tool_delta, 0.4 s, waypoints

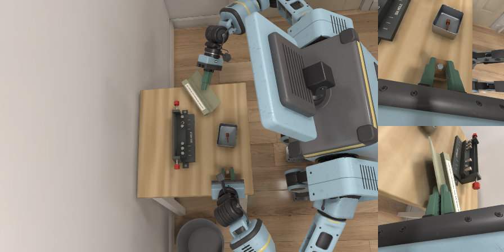R -123 1352 644, -28 49 -83, -50 -81 -31, 3. L -44 1343 293, -1 65 76, 100 0 1, 21. Base. Camera 1392, -13 93 33, 99 14 0

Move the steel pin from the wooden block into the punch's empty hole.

R500500500500500499497 L498500501500500500479 B500500500
